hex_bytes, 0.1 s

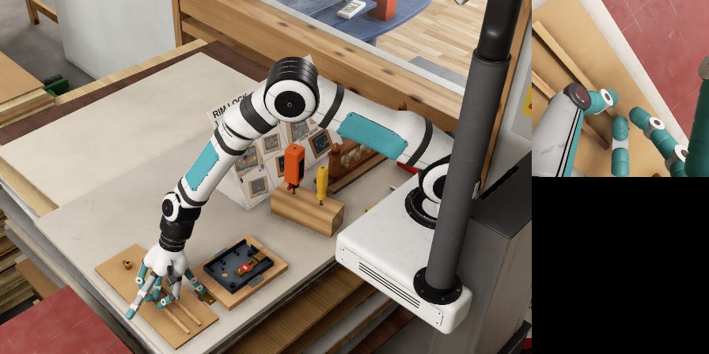R -261 1260 1054, -28 92 -29, -71 0 70, 19, tips 0 -18 147, 113 -37 129, 10 15 146, -11 14 147, -114 -36 129. Base. Camera 1303, 0 64 77, 100 0 0

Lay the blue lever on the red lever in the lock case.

80C756801800800800DF58008008008008008008008008008008008007ED7FB7F9800800800
